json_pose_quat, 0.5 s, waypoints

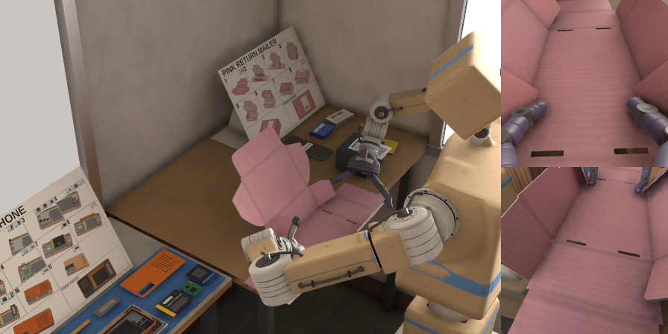R 394 -187 826, -20 79 -58, 97 24 0, 126, tips 0 -101 126, 0 103 128. L 403 54 815, 2 -83 -56, -100 -2 0, 87, tips 0 54 146, 0 -49 147. Base. Camera -374 1376 2135, 48 -67 -57, -81 -59 0
{"right": {"position": [0.394, -0.187, 0.826], "rotation": [0.362, -0.549, -0.699, -0.283], "gripper": 0.126, "thumb": [0.000, -0.101, 0.126], "index": [0.000, 0.103, 0.128]}, "left": {"position": [0.403, 0.054, 0.815], "rotation": [0.326, 0.631, -0.619, 0.336], "gripper": 0.087, "thumb": [0.000, 0.054, 0.146], "index": [0.000, -0.049, 0.147]}, "base": [0.000, 0.000, 0.000]}

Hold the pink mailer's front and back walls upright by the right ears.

{"right": {"position": [0.402, -0.133, 0.821], "rotation": [0.320, -0.637, -0.620, -0.329], "thumb": [0.000, -0.102, 0.126]}, "left": {"position": [0.402, 0.053, 0.807], "rotation": [0.323, 0.634, -0.620, 0.331], "gripper": 0.093, "thumb": [0.000, 0.055, 0.146], "index": [0.000, -0.054, 0.147]}, "base": [0.000, 0.000, 0.001]}
